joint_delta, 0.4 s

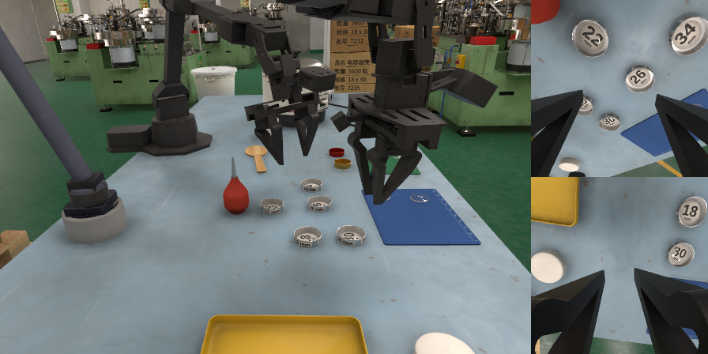R joints 36 23 73 1 85 30, 434 -192 143, -3 0 -100, -10 99 1, 24. L joints 55 24 80 -1 61 3, 361 42 108, 16 -21 -96, 79 61 0, 60. Camera 289 -582 340, 3 91 -40, 100 -5 -4

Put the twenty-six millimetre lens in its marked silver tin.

R557619387495487522501 L437397645515507432500
